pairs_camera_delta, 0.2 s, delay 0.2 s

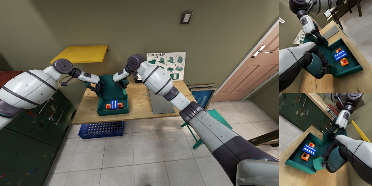R -139 -46 725, -2 56 83, -100 0 -2, 0, tips 23 35 152, 29 53 151, 8 52 150. L -319 -26 709, -3 57 82, -97 19 -17, 5, tips 22 -39 152, 30 -55 152, 6 -74 150. Base. Head -4 47. Camera 1490, 0 -68 -73

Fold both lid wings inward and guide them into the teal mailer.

R: position x=+6 y=+19 z=-8 rotation rx=+10.7 ry=-0.1 rz=+1.7 thumb thumb_x=+0 thumb_y=+12 thumb_z=-3 index index_x=+0 index_y=-3 index_z=-2 middle middle_x=-2 middle_y=+4 middle_z=+1 | L: position x=+8 y=+19 z=-5 rotation rx=+10.8 ry=+0.3 rz=+2.3 grip=-5 thumb thumb_x=+1 thumb_y=-10 thumb_z=-3 index index_x=-1 index_y=+6 index_z=-3 middle middle_x=+0 middle_y=-6 middle_z=+3 | base forward=+0 left=+0 turn_left=+0.0
